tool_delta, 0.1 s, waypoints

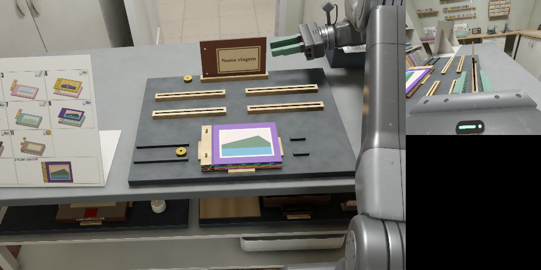R 150 590 946, -99 17 1, 1 0 100, 30. Base. Camera 1586, -6 69 72, 100 8 0

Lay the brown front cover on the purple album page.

R500499502500498500500 B500500500
